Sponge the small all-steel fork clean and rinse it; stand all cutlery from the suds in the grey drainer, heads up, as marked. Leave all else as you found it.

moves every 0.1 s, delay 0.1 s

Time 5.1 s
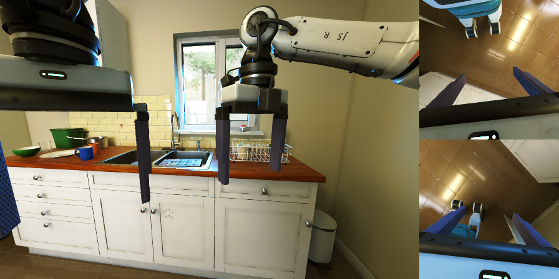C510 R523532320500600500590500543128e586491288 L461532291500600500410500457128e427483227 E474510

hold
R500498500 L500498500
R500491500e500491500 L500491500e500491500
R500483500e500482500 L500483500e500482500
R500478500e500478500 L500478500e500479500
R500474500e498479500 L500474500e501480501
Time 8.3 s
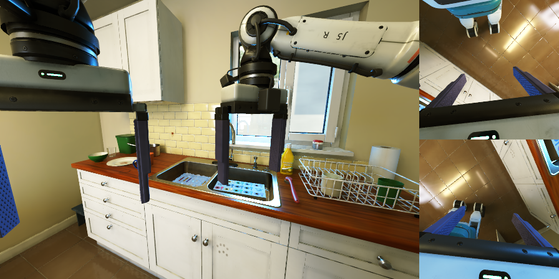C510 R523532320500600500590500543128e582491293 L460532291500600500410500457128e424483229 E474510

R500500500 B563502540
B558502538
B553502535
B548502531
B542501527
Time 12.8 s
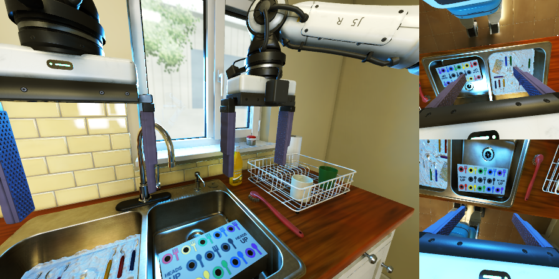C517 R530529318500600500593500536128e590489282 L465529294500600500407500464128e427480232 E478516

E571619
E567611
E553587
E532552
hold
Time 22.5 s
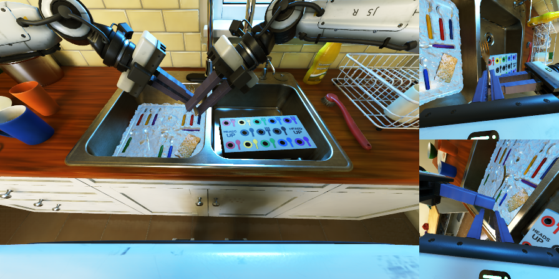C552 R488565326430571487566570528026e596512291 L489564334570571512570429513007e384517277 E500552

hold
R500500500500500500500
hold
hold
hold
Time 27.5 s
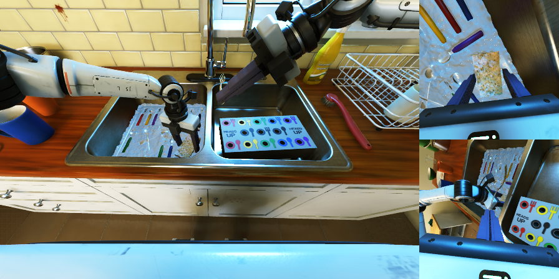C552 R507557328430571502571570514002e612507278 L479622333508600497591492460072e414525299 E500552

L500501500500500499460
L500501500500500499464
hold
hold
hold
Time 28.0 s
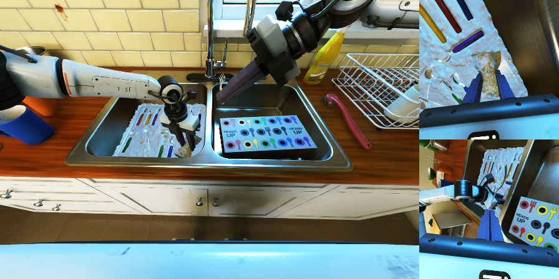C552 R507557328430571502571570514002e612507278 L479622332508600497591491460029e414526298 E500552

hold
hold
hold
L497481502501502500490
L495462504502506499490
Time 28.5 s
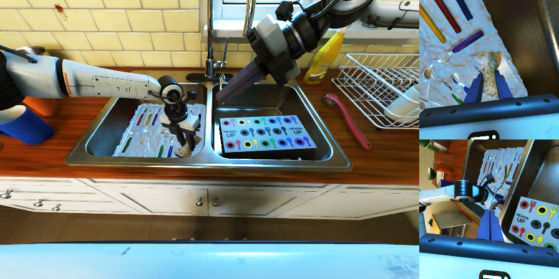C552 R507557328430571502571570514002e612507278 L478621332508600497591491460029e413524298 E500552

L493452508506514496490
L491450513510522494490e474479483
L492450520511526492490e477484484
L497451526510526491492
L501455532509525490500
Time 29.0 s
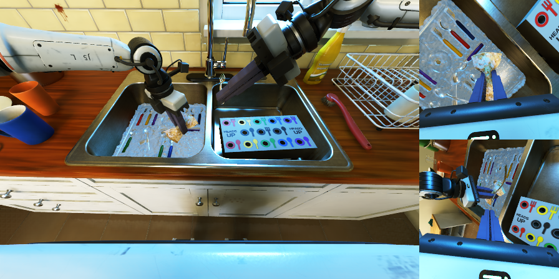C552 R507557328430571502570570514002e612507278 L475591342522597509566492426012e401515290 E500552

L505458536508525489500
L507460537507525489500
R498500500 L508461537507525489496
R485500501 L507465534506522489500
R472500501 L506468532506520490500
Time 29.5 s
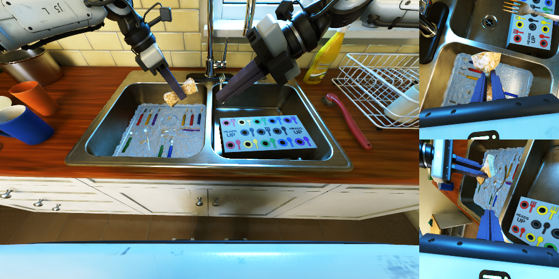C552 R505557328430571502571570514002e610507279 L478571360544590506527493404011e408519295 E500552

R467500501 L507475528506517492500
R469500501 L513488521505513494500
R471500501e479493512 L517496518504511495500
R469500501e476492512 L515499514503508496500
R463499501e471493513 L508500506
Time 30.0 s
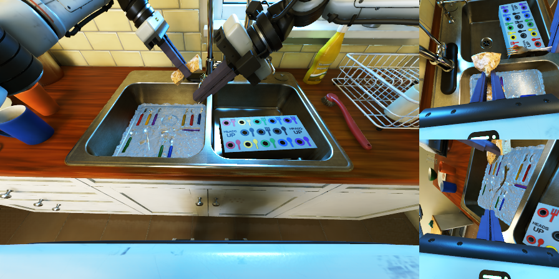C552 R488557328430571502571569514002e597503287 L485562372557582498499498400011e432521302 E500552

R457499501e466494514 L501500502501500500500
R455499501e463495513 L498499501501500500500
R463500501e468496510 L499500498
R481500501e484498504 L501501489
Re497500501 L502502481
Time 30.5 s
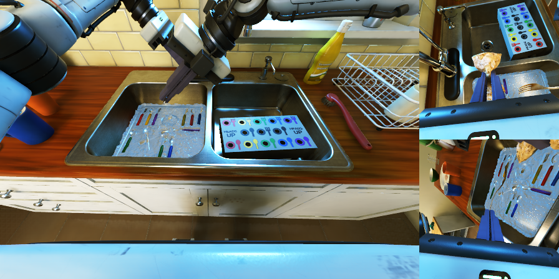C552 R467557329430571502571569514002e580501293 L486562372557582498497500400011e427521301 E500552

L502502477
L501502476
L498499469
L495495462
L491491459
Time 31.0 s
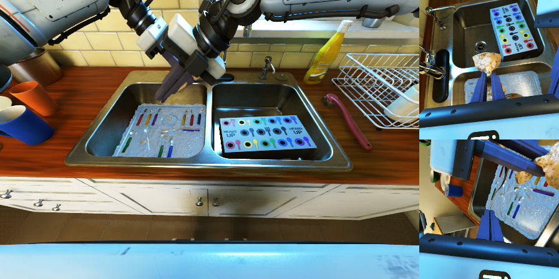C552 R467557329430571502571570514002e581501293 L486563357557582499498501400011e406521294 E500552

L488489462e469494481
L492492476e482494487
hold
hold
hold
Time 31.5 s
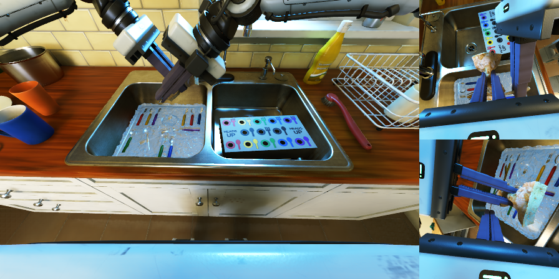C552 R467557329430571502571570514002e581501293 L482559345557582499497500400011e397519288 E500552

hold
L494494498
L490489500
L494493514
L501500530
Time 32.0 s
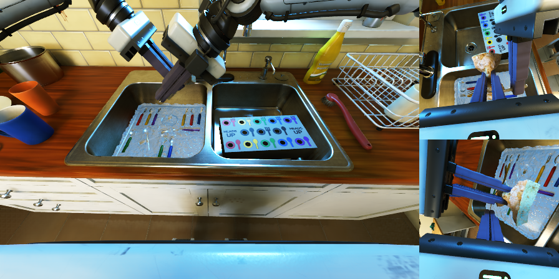C552 R467557329430571502570570514002e581501293 L480556345558582499497500400011e398518289 E500552

L502500541
R500502496499499500500 L500499545
L511511538
L523524524
L517518494
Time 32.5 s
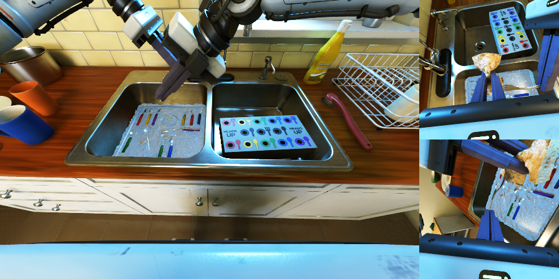C552 R467557329429571502570570514002e581501293 L484560364558582497497499400011e417521299 E500552

L502504468
L490491454e452492477
L485485451
L484484465
L485486485
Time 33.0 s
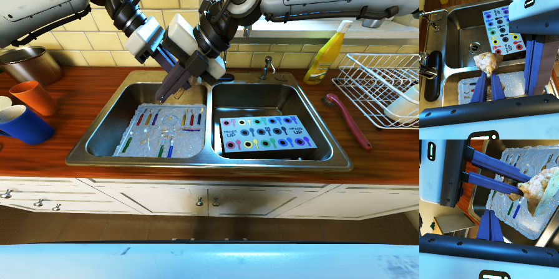C552 R467557329429571502570570514002e581501293 L482559346557582500498501400011e397519288 E500552

L493492508
L501499527
L501500538
L499498543
L508508541
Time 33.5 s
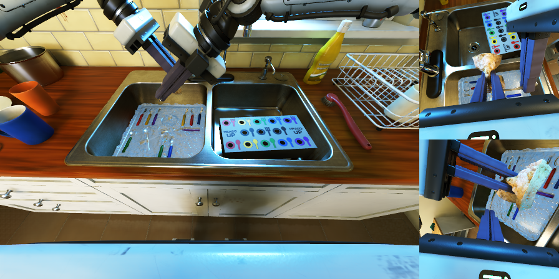C552 R467556331429570504570570514002e581501293 L480557355558582496496497400012e409518295 E500552

L522523532
L518520507
L506507474
L492494457
L485486451e452490473
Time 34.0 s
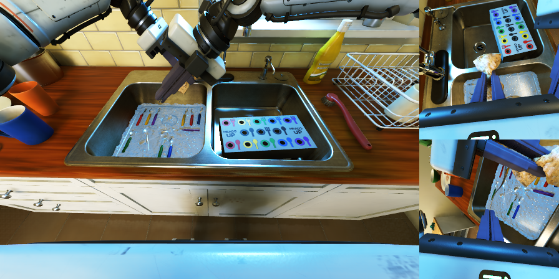C552 R467557329429571502570570514002e581501293 L485562354557582498497500400011e406521294 E500552

L484484462
L485485480
L491491503
L500498524
L502500536
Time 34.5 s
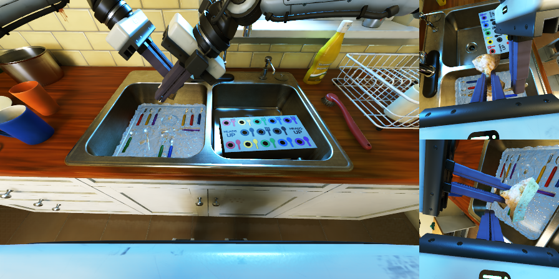C552 R466557329429571502570570514002e581501293 L480557347558582498497500400011e400518290 E500552

L499498543
L505506542
L519521534
R499502492 L519521511
L509509478
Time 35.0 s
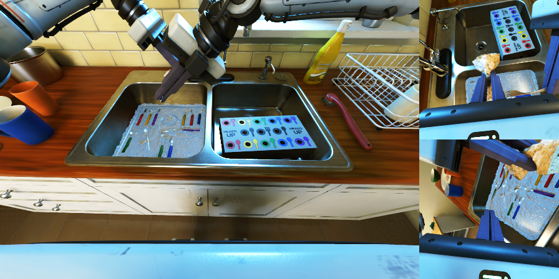C552 R467557329429571502570570514002e580501293 L486563364557582497497499400011e416521298 E500552

L494496459
L486487452e452491474
L485484459
L486485476
L490490498
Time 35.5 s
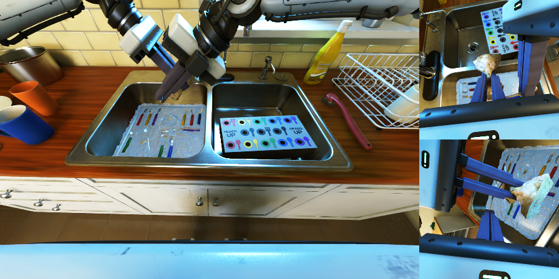C552 R467557329429571502570570514002e581501293 L481558345557582499498501400011e396518288 E500552

L497497520
L502500534
L500498541
L504503542
L518518535
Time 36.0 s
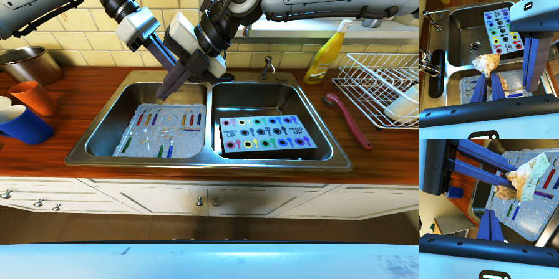C552 R467557331429570504570570514002e581501293 L480557358558582496496497400012e411519296 E500552

L522524518
L510513486
L497499462
L488489452e452493476
L484484456e459491475
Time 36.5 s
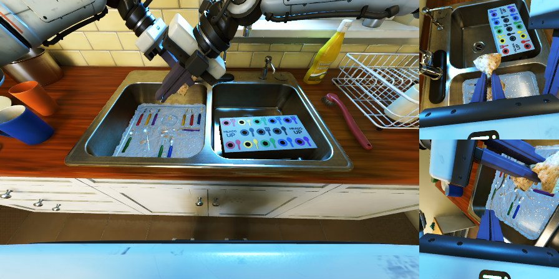C552 R467557329429571502570570514002e581501293 L485562354557582499497500400011e403520292 E500552

L485484473e476492483
L488488493
L496495515
L502500532
L500500541
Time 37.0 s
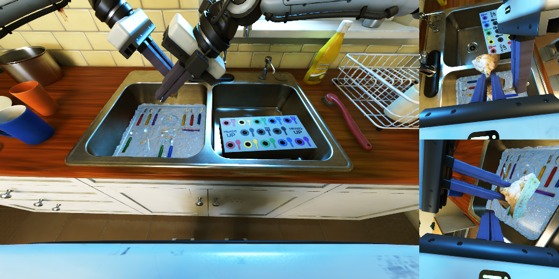C552 R467557329429571502570570514002e581501293 L480557350558582498497500400011e402518292 E500552

L502501541
L514514535
L523524520
L514515490
L499501464
